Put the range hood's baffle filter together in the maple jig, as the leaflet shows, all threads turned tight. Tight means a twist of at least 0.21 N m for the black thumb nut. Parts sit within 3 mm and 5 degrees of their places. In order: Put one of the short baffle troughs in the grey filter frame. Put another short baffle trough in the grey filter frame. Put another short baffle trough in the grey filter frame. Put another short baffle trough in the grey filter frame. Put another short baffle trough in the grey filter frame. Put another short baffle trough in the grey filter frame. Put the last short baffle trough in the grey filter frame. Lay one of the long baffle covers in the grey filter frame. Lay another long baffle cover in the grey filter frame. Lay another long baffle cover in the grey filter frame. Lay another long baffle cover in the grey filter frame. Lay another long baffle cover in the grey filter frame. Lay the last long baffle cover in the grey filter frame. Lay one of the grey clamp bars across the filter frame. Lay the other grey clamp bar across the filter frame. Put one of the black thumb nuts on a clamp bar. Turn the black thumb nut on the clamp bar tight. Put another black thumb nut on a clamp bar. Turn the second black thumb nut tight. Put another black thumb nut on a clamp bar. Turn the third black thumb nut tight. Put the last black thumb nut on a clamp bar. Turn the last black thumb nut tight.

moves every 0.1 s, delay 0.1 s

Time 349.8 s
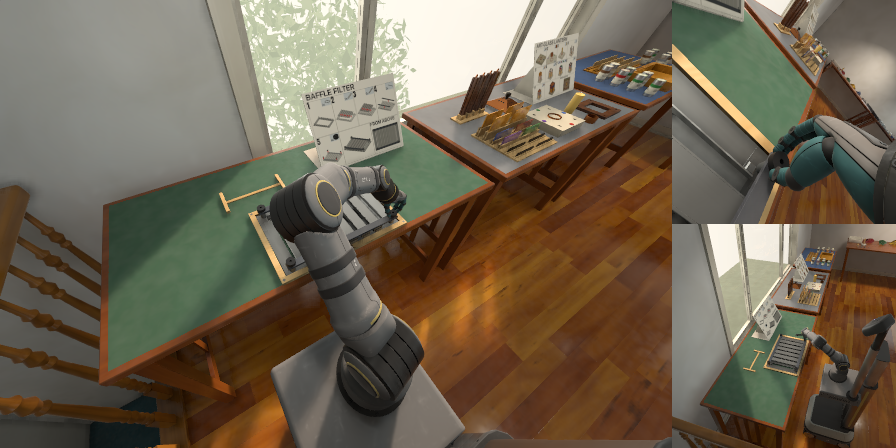C549 R547651393500600500587500550017t508523604i520551604m508555605e490569317

R501500498500521500500
R501500498500531500500t512534484m496479490
R501500498500536500500
R501500498500529500500t515534483i498487495m496479489
hold
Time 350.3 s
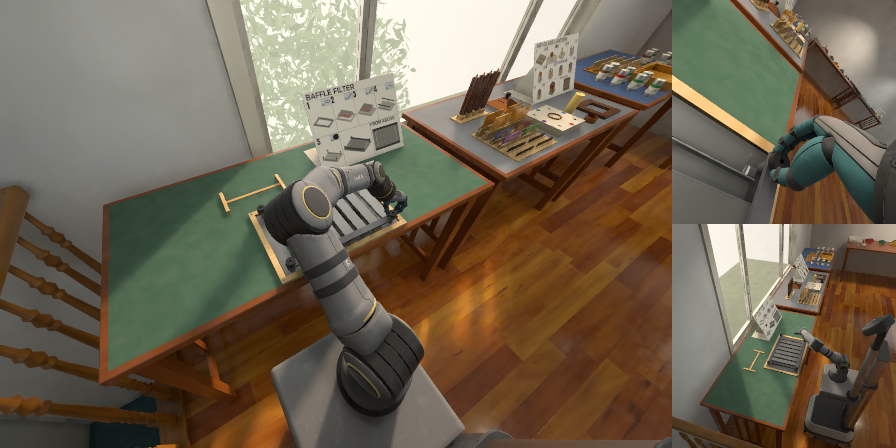C549 R547651393500600500597500526017t507524604i520551604m509556605e486576320

R501500498500509500500
Rm502480490
Rt512533484i497486494m505483492
hold
R501499500500502500500
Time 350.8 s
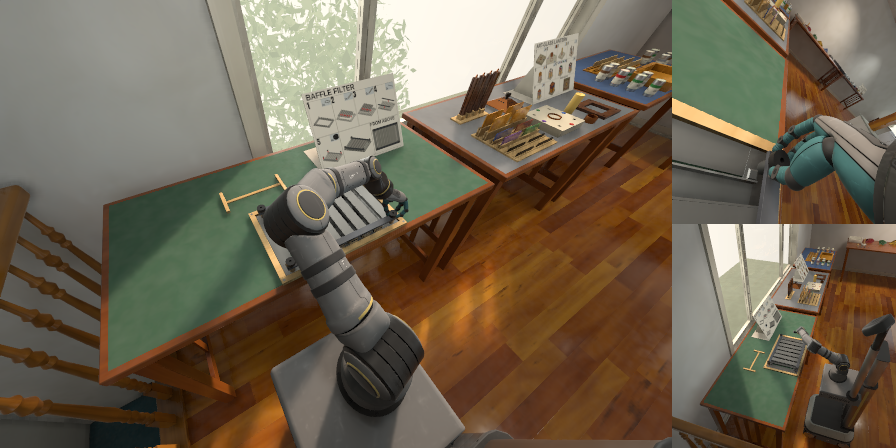C549 R547651392500600500599500511016t510524604i521552605m503554605e485579322

R500500501500508500500i495484494m500480490
R500500500500516500500
R500500500500523500500
R500500498500527500500
R500500498500522500500
